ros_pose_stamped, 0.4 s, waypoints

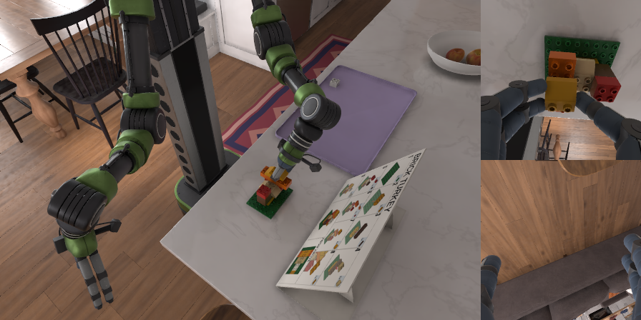R 387 -744 184, 27 -40 -88, 94 -6 32, 126, tips 0 -75 146, 12 74 147, -12 74 147. L 536 -209 121, -26 1 -96, 0 -100 -1, 27, tips 0 22 145, 12 -22 146, -12 -22 146. Base. Camera 827 -681 872, -43 45 -78, 78 63 -7
right_pose: {position: {x: 0.3867, y: -0.7442, z: 0.1835}, orientation: {x: 0.729, y: 0.638, z: -0.029, w: 0.246}}
right_gripper: {position: 0.1261}
right_thumb: {thumb_x: 0.0000, thumb_y: -0.0749, thumb_z: 0.1456}
right_index: {index_x: 0.0115, index_y: 0.0737, index_z: 0.1467}
right_middle: {middle_x: -0.0115, middle_y: 0.0737, middle_z: 0.1467}
left_pose: {position: {x: 0.5363, y: -0.2092, z: 0.1215}, orientation: {x: -0.991, y: 0.000, z: 0.132, w: 0.004}}
left_gripper: {position: 0.0269}
left_thumb: {thumb_x: 0.0000, thumb_y: 0.0219, thumb_z: 0.1449}
left_index: {index_x: 0.0115, index_y: -0.0225, index_z: 0.1459}
left_middle: {middle_x: -0.0115, middle_y: -0.0217, middle_z: 0.1463}
base: {forward: 0.0000, left: 0.0000, turn_left: 0.000}

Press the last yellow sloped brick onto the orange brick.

right_pose: {position: {x: 0.3866, y: -0.7441, z: 0.1831}, orientation: {x: 0.728, y: 0.638, z: -0.029, w: 0.249}}
right_index: {index_x: 0.0115, index_y: 0.0736, index_z: 0.1468}
right_middle: {middle_x: -0.0115, middle_y: 0.0736, middle_z: 0.1468}
left_pose: {position: {x: 0.5347, y: -0.2105, z: 0.1095}, orientation: {x: -0.991, y: 0.006, z: 0.133, w: 0.009}}
left_gripper: {position: 0.0119}
left_thumb: {thumb_x: 0.0000, thumb_y: 0.0133, thumb_z: 0.1425}
left_index: {index_x: 0.0115, index_y: -0.0144, index_z: 0.1438}
left_middle: {middle_x: -0.0115, middle_y: -0.0137, middle_z: 0.1442}
base: {forward: -0.0002, left: 0.0002, turn_left: 0.000}
